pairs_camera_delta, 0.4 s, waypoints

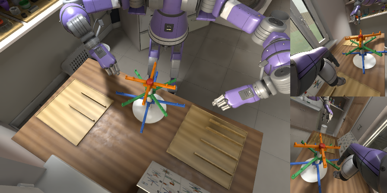R -136 -116 750, 17 46 87, 62 63 -46, 10, tips 15 29 124, 15 66 125, 6 43 74, -10 40 65. L 309 22 682, -17 33 93, 94 -24 26, 25, tips 15 -19 125, 15 -75 125, 6 -44 74, -10 -40 66. Base. Camera 918, -1 -51 -86

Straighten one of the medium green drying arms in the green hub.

R: position x=+167 y=-2 z=+7 rotation rx=-1.2 ry=-2.6 rz=+4.8 grip=+4 thumb thumb_x=+0 thumb_y=-3 thumb_z=+0 index index_x=+0 index_y=+1 index_z=+1 middle middle_x=+0 middle_y=+0 middle_z=+1 ring ring_x=+0 ring_y=+0 ring_z=+1 | L: position x=+0 y=+0 z=+0 grip=-1 thumb thumb_x=+0 thumb_y=+0 thumb_z=+0 index index_x=+0 index_y=+1 index_z=-1 middle middle_x=-1 middle_y=+0 middle_z=+0 ring ring_x=+0 ring_y=+0 ring_z=+0 | base forward=+0 left=+0 turn_left=+0.0
